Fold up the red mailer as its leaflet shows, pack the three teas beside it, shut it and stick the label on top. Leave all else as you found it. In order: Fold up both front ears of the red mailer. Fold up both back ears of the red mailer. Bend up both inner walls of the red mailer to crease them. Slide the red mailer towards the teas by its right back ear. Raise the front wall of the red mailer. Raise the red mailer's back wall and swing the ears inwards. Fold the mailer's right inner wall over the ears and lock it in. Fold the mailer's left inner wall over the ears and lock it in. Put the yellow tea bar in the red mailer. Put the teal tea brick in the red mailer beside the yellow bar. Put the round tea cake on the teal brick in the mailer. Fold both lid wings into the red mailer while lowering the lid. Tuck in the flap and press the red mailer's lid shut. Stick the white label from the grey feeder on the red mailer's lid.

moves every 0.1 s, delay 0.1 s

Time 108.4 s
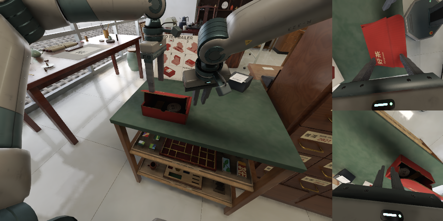C541 R534578351509592538402515487028e593479285 L490569369501600499466500406090e413504334 E513541

R505502513486464499509
R504504513488463501500
R503505513490463502510 L500500498
R501507513491463503500 L499504495
R499508513492463504513 L498509491
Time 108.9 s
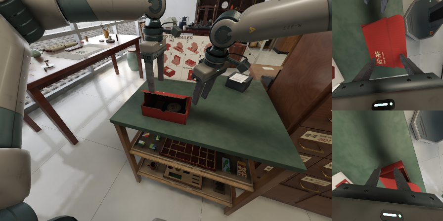C541 R536580358494598520424508436047e606496293 L490569369501600500466500406090e413504333 E513541

R494512512494463503500e502536522 L496516489
R488516511496465502528 L496520489
R485519509499474501500 L496522490
R485521506500484500508 L497519491
R490515503501493500500 L498513494
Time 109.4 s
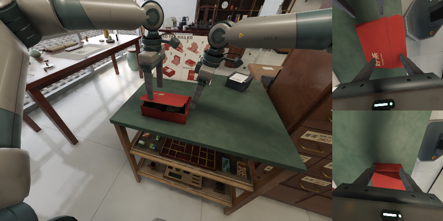C541 R532587363484599506463499407096e607510302 L489577365501600500467500406090e410507334 E513541

R495508501
hold
hold
hold
R499502499500498500500 L497509494500498501500
R498506500500496500500 L494518491501497501500e497504501
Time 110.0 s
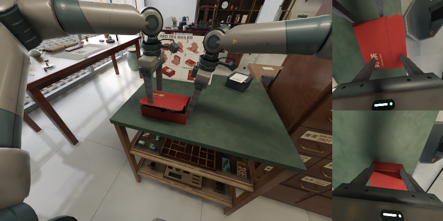C541 R530590364484598506467500406096e605513305 L489579364501600500467500406090e409509334 E513541

R498508500 L494525490501497501500e496507502
R499509500 L496526493e497508503
R500508499 L499523498506499499500
R500509498 L501520501512500497510
R500510498 L502515505516500495500
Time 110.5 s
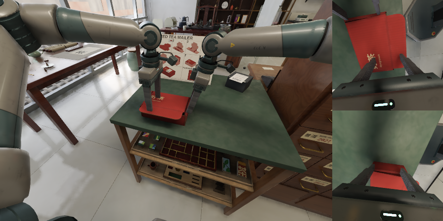C541 R529593364483598505470500405096e605515306 L487589362500600502470502405090e407511335 E513541

R500511499 L503512506516501495514
R500511498500500499500 L503509508515501495500
L503510508514500495500
L502510508515500495500
L501510506516500495504
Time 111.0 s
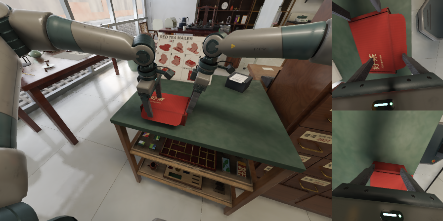C541 R529593365482598506470500405096e606516306 L488594365507597524470525408109e401512334 E513541

L501512503517500495500
L500514503517500495504e493508500
L501515505515500496500e496509502
L501512506512500496500e498508502
L501510508509500497500e499509503
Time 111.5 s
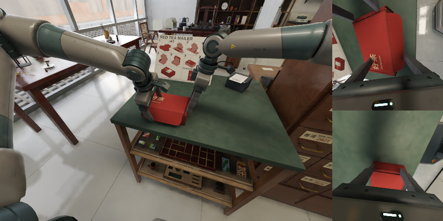C540 R530593365482598506470500405096e606516307 L488596365513590542472544415117e398513333 E513541

Le500508503
hold
L501508508
hold
hold
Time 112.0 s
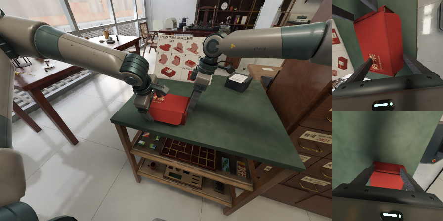C540 R530593365482598506469500405096e606516307 L488596365515588545473548416117e397513333 E513541

L499507504504500499500
L498507501503500499503
L498506502
hold
L500498501503500500500
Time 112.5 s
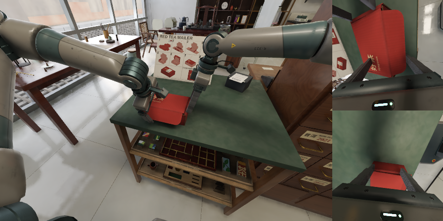C541 R529592365482598506469500405096e606516306 L488598364515588546473548417120e397514332 E513541

L501499501502500500500
hold
hold
hold
hold
L502497504
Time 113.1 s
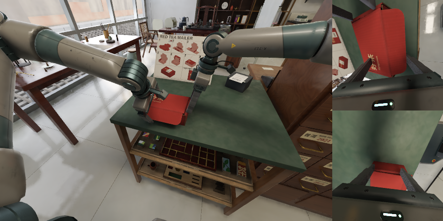C541 R529593365482598506469500405096e606516306 L488598364515586548473550418120e396515332 E513541

L503495507501500499500
L503492508500500499500
L503490506499500500495
L502487505495500502500
L501484504492500503496
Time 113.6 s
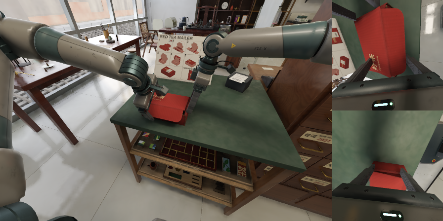C541 R530593365482598506469500405096e606516306 L488596366515587547473549417116e396514332 E513541

L501480504487499504500
L502478504485499505497
L502480505486500504500
L503484505490500503497
L503490507498500500500
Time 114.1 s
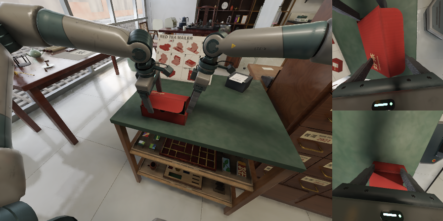C541 R529593365482598506469500405096e606516306 L488588368509595529471531409109e400509331 E513541

L504495509505500498489
L505500511509500497500e499499499
L504503512508500498484
L503505508500500501500
L500512500489500504490
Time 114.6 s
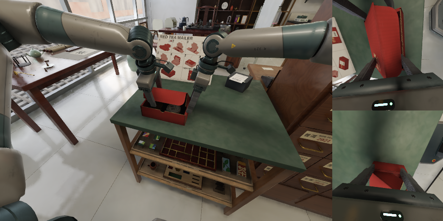C541 R530593365482598506469500405095e606516306 L490586372512592536472538412085e400508331 E513541

L499514497481500506490
L498519492476500508500
R500511499 L497523490472500509500
L496526489469500510493e532517521
L496530487464499512500e540521525
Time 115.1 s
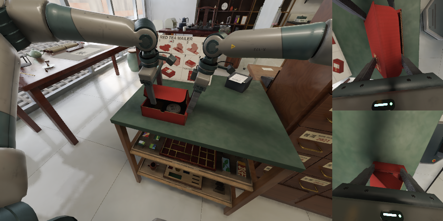C540 R530593365482598506469500405095e606516307 L490584373508597523470524408087e404509334 E513541

L495532486461499513493e546525527
L495532485465499512500
hold
L497513493483500505500
L497514493
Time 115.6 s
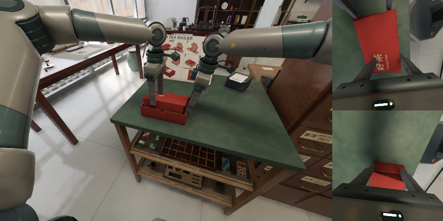C541 R529592365482598506469500405095e606516307 L490588371499600496469495405087e414512339 E513541

hold
L497515494489500504505
hold
hold
hold
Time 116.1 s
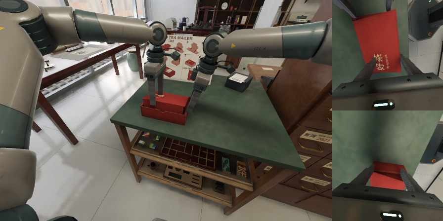C540 R529592365482598506469500405095e606516307 L490588371498600493469493405087e415512339 E513541

hold
L498509495496500502500
L498504495500500500510
L498504496500500500508
L499503498498500501500
L499504498495500502500
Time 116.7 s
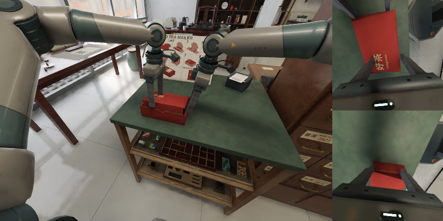C541 R529592365482598506469500405095e606516306 L489589370499600496469496405095e413512338 E513541

L500507498494500502500
L500509498494500502500
L500508498495500502500
L500506499496500501500
hold
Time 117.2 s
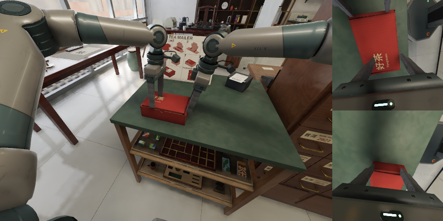C541 R529592365482598506469500405095e606516306 L489590369497600491469490405095e415514339 E513541

hold
hold
R501499499 L499490499498499501500
R504487501501500498500 L499477500499497501500e505489497
R516476510506502495500 L496467506500486501500e503482493
R531468520513505492492 L492464510501474502491e502479491
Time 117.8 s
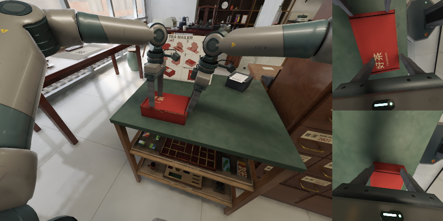C541 R530592364483598506469500405096e606515305 L489588369496599489470488405095e415513338 E513541

R546473528518508489500 L489470514502465502500
R554483535521509487491e510478482 L488477517503462503489
R558491538522510487500e510483484 L488484519503461503500
R559493539523510486490 L488487519503460503489
R560492538523510486500 L488488518503460502500
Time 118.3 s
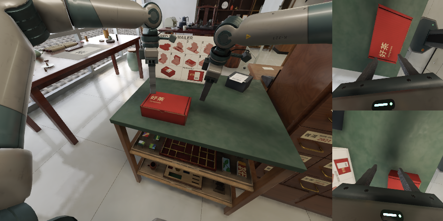C541 R548582377500595531462529412079e609505298 L485576376498600490518491402075e415505335 E513541

R559491538524510486491 L488487518503460502489e503490495
R559490537524510486500 L487488518503461502500e505489495
R559490537524510486490 L487488519503461503489e507489496
R559490537524510487500 L487488518503461503500e507493498
R559491536523510487490e510523508 L488488518503462503489e504501502
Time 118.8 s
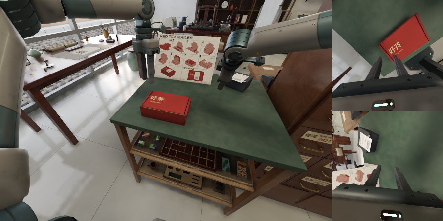C541 R574579394525576560460564435050e613502294 L479571384500600494571496430042e415500332 E513541

R558495536522510487500e511532512 L490490514502468502500e503504503
R554500535520510488492 L492493511502476501495
R539509528515507492500 L495496506501486501500
R523515518
R510513508503501498500
